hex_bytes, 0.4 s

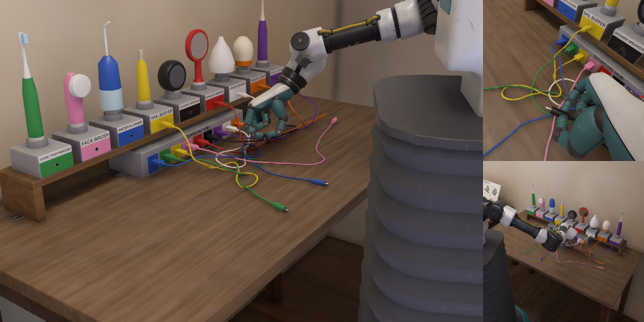R 47 472 1291, -1 91 -42, -100 1 6, 0, tips 18 36 106, 19 55 108, 6 45 62, -10 43 56, -22 42 51. Base. Camera 533, 0 38 93, 100 1 0

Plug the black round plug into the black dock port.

8A48837D0652818B9FFFF7FF7C68207F382D82180080080280180D7F9800800800800800800
